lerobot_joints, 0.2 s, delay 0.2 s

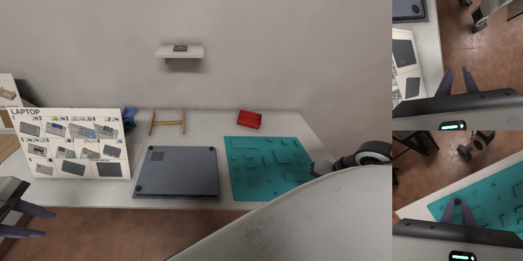R joints 40 121 -96 127 -102 35 -110, 129 -507 825, 0 -1 -100, 86 52 0, 20. L joints 75 73 -83 120 -97 86 118, 375 327 918, 0 0 -100, -94 33 0, 31. Torso joints 399. Base. Head -24 47. Camera 143 -32 1368, 62 -28 -73, -41 -91 0
{"right_j1.pos": 39.9, "right_j2.pos": 120.8, "right_j3.pos": -96.2, "right_j4.pos": 126.7, "right_j5.pos": -102.2, "right_j6.pos": 35.3, "right_j7.pos": -110.3, "right_grip.pos": 16, "left_j1.pos": 75.4, "left_j2.pos": 73.1, "left_j3.pos": -82.9, "left_j4.pos": 120.1, "left_j5.pos": -97.2, "left_j6.pos": 86.3, "left_j7.pos": 117.6, "left_grip.pos": 24, "t1.pos": 399.3, "forward.pos": 0.0, "left.pos": 0.0, "turn_left.pos": 0.0, "pan.pos": -24.1, "tilt.pos": 46.9}

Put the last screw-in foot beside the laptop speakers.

{"right_j1.pos": 39.7, "right_j2.pos": 123.2, "right_j3.pos": -94.1, "right_j4.pos": 128.0, "right_j5.pos": -99.4, "right_j6.pos": 36.8, "right_j7.pos": -112.4, "right_grip.pos": 12, "left_j1.pos": 75.2, "left_j2.pos": 71.0, "left_j3.pos": -82.8, "left_j4.pos": 120.4, "left_j5.pos": -97.7, "left_j6.pos": 86.7, "left_j7.pos": 120.4, "left_grip.pos": 25, "t1.pos": 399.3, "forward.pos": 0.2, "left.pos": 0.0, "turn_left.pos": 0.0, "pan.pos": -24.0, "tilt.pos": 46.9}
